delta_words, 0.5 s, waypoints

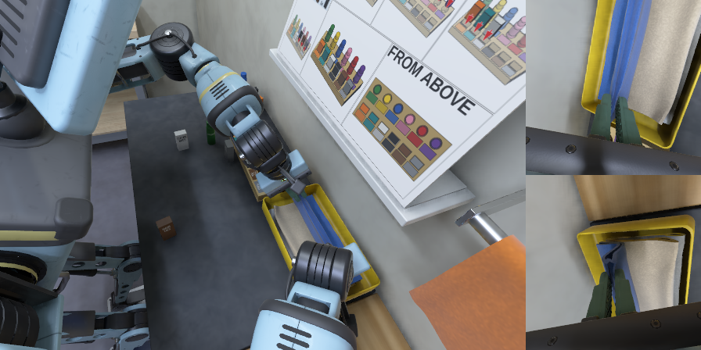R 212 543 208, 45 84 32, -79 54 -29, 7. L 139 541 396, 55 84 5, -79 53 -29, 8. Base. Camera 1440, 7 77 64, 100 -9 0

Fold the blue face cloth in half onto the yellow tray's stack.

R right 22 up 26 away 8 tipaway 1 tipright 4 close 2 L right 22 up 26 away 9 tipaway 2 tipright 4 B500500500
